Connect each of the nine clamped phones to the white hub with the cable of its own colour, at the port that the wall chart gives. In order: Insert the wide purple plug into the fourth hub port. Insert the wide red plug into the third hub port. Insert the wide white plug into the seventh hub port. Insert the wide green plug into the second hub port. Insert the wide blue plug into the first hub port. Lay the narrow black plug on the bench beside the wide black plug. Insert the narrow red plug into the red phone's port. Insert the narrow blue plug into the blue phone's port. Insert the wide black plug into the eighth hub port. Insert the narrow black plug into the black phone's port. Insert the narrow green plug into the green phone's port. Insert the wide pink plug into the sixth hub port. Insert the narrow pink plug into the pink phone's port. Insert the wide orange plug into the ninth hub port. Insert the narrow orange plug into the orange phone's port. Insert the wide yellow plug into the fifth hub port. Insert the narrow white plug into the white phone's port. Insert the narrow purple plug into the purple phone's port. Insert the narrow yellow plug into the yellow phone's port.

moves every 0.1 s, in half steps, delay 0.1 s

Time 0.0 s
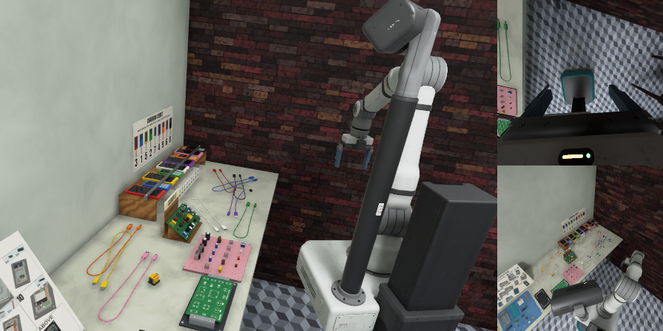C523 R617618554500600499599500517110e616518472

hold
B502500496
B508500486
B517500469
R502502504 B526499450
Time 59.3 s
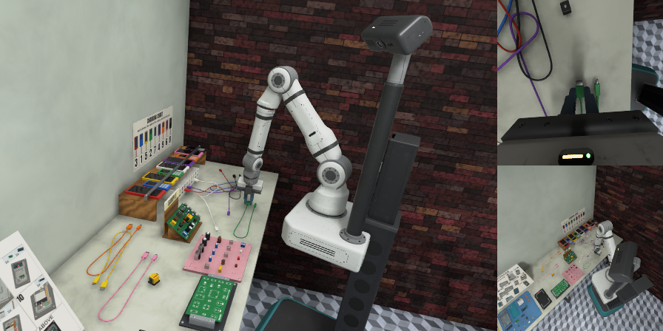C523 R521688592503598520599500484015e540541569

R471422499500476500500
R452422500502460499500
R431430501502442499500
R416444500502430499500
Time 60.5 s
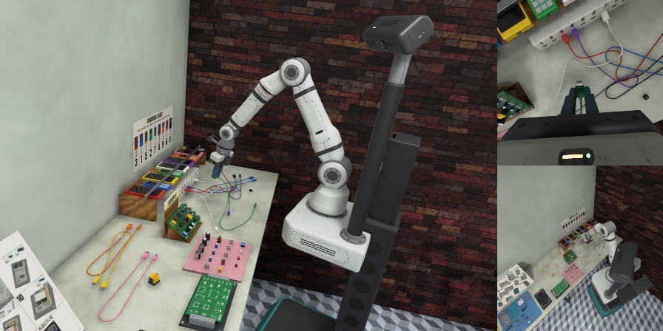C523 R475661592480598509542500591015e544535562

R406568502500446500500
R424602506500470500500
R440612508501488502500
R447596509
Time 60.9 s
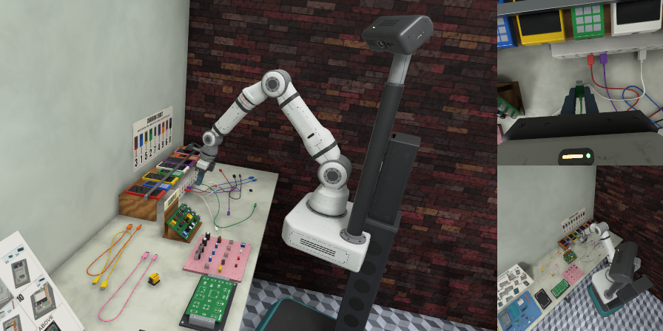C523 R459678593479598504517500599015e527551567

R456568508
R464542506
R480518504
R494506502
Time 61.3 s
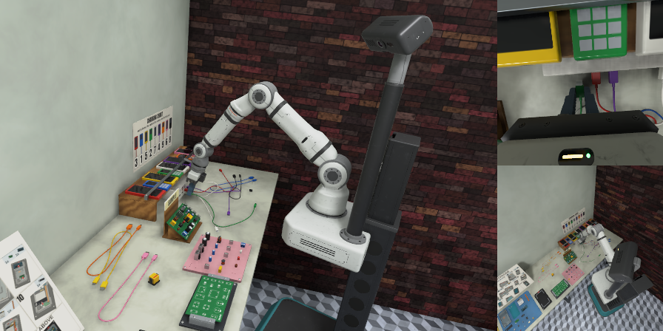C523 R451688594478598504517500599015e520560569

hold
hold
R500500500
R496500500
R490498502
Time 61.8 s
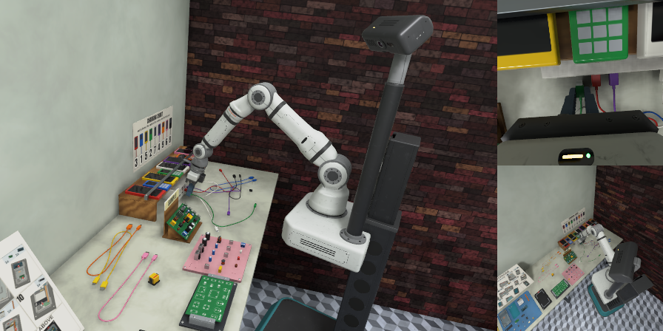C523 R451688594478597504517500599015e520560569

R487498501
R486498502
R487500501
R486500502
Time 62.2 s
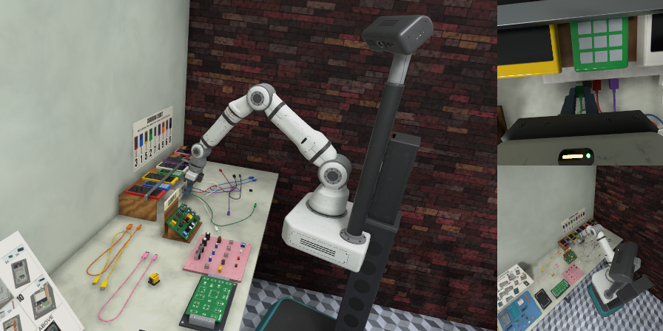C523 R449688595478597504517500599015e519562569

R484500502
R480500504500498500500
R476500504
R474502504
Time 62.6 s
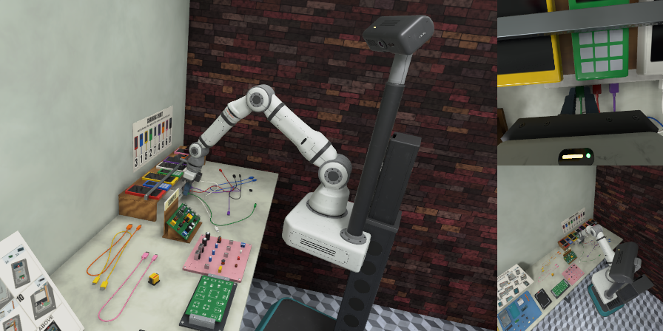C523 R447688595480598503516500599015e518563570

R477502503
hold
hold
R492502501
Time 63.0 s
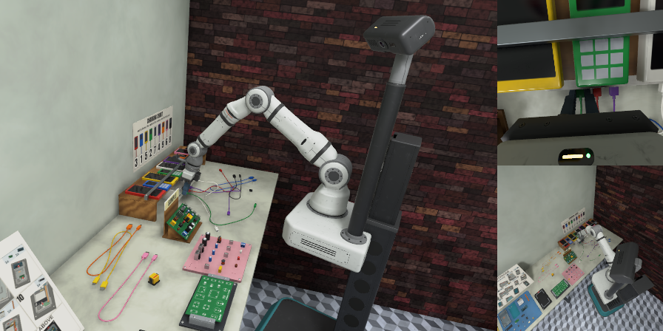C523 R446688595481598503516500599015e517564570

R502502499
R504502498
hold
R504500500
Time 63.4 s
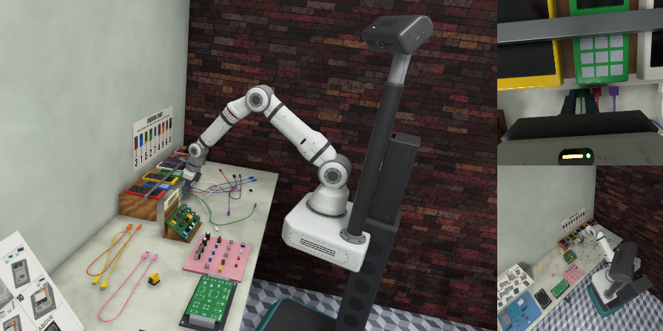C523 R446688595478597504516500599015e518563569

hold
hold
R500500500500500500500
hold
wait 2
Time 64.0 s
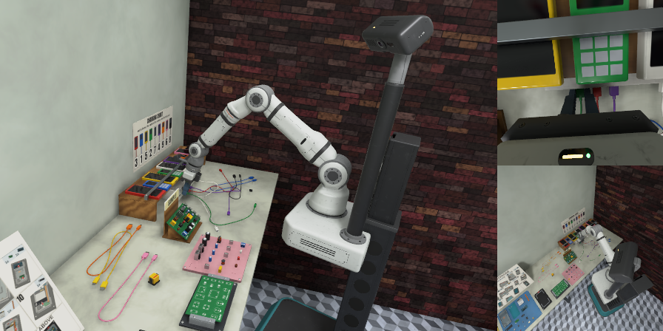C523 R446688595478597504516500599015e518563569

R500500500500500500513
hold
hold
hold
R502498499
